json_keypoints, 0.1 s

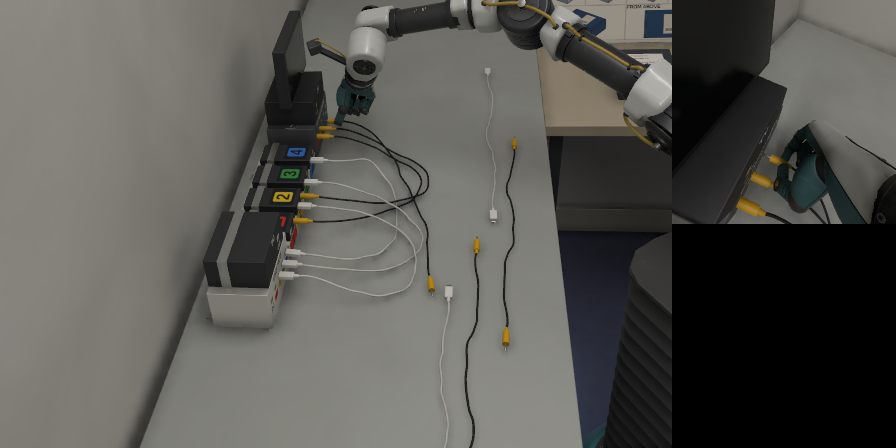R 448 -745 888, 39 1 -92, -50 -84 -22, 0, tips 18 37 106, 18 55 109, 6 46 62, -11 44 55, -22 42 50. Base. Camera 975 690 1815, -26 -74 -62, -92 39 -8
{"arm": {"points": [401.4, -746.3, 998.1, 453.3, -736.3, 889.9, 443.4, -753.1, 885.4], "thumb": [17.9, 36.7, 106.2], "index": [18.5, 55.4, 108.7], "middle": [6.5, 45.7, 61.8], "ring": [-10.5, 43.8, 55.4], "little": [-22.2, 42.5, 50.1]}, "base": [0.0, 0.0, 0.000]}

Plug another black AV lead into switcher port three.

{"arm": {"points": [404.4, -747.3, 997.8, 456.4, -737.1, 889.7, 446.2, -754.3, 885.1], "thumb": [19.9, 50.5, 98.0], "index": [22.5, 40.8, 98.8], "middle": [6.5, 45.7, 61.9], "ring": [-10.8, 44.3, 54.5], "little": [-22.1, 42.4, 49.4]}, "base": [0.1, 0.2, 0.000]}
